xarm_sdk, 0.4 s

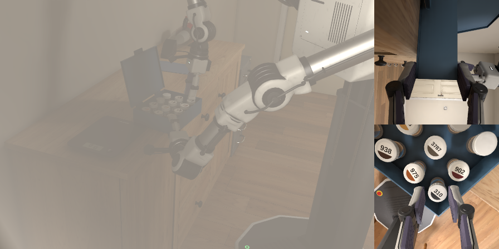R 374 -341 81, 16 -2 -99, -12 -99 0, 33. L 493 -213 29, -21 -98 0, 0 0 100, 56. Camera 956 846 647, -39 -80 -46, -91 41 5
right.set_servo_cartesian([373.9, -341.0, 80.9, 180.0, -9.1, -6.7])
right.set_gripper_position(295)
left.set_servo_cartesian([492.8, -213.2, 28.8, 90.2, -0.1, -12.2])
left.set_gripper_position(493)

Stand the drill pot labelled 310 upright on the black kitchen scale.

right.set_servo_cartesian([373.4, -341.2, 69.9, 180.0, -9.2, -6.7])
left.set_servo_cartesian([492.7, -213.1, 29.4, 89.9, -0.3, -12.2])
left.set_gripper_position(441)
